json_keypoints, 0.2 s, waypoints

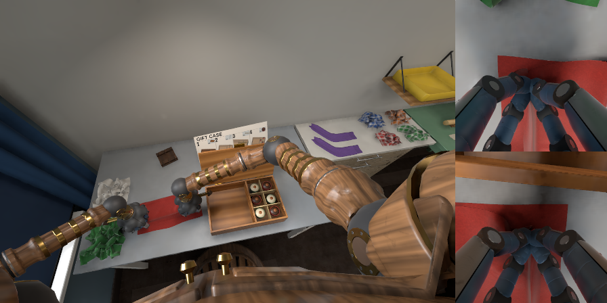R 426 120 29, 0 0 -100, -77 64 0, 2, tips 0 -11 180, 8 0 179, 0 11 179, -13 2 180. L 400 377 30, 0 0 -100, 64 77 0, 0, tips 0 8 180, 11 0 179, 1 -12 180, -11 0 180. Base. Camera 106 -10 1009, 55 -11 -83, -19 -98 0
{"right": {"points": [426.9, 119.8, 149.1, 435.0, 112.5, 29.0, 417.8, 126.7, 29.1], "thumb": [0.0, -11.2, 179.5], "index": [8.2, -0.4, 178.9], "middle": [0.3, 10.7, 178.9], "ring": [-13.3, 1.5, 180.0]}, "left": {"points": [399.7, 377.1, 149.5, 406.1, 384.8, 29.5, 393.2, 369.2, 29.5], "thumb": [0.0, 7.7, 179.9], "index": [10.9, 0.3, 178.7], "middle": [1.1, -12.2, 180.1], "ring": [-10.8, -0.2, 180.4]}, "base": [0.0, 0.0, 0.000]}

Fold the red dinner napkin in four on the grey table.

{"right": {"points": [429.1, 118.5, 141.4, 436.5, 111.8, 21.4, 421.2, 124.6, 21.4], "thumb": [0.0, 11.0, 165.3], "index": [-22.2, -0.1, 156.7], "middle": [-0.2, -19.2, 157.2], "ring": [19.7, 0.2, 157.3]}, "left": {"points": [401.5, 377.7, 143.6, 407.9, 385.5, 23.6, 395.1, 370.0, 23.6], "thumb": [0.0, -15.4, 164.3], "index": [-19.0, -0.3, 157.9], "middle": [-0.2, 21.4, 156.7], "ring": [23.1, 0.3, 156.7]}, "base": [0.0, -0.1, 0.000]}
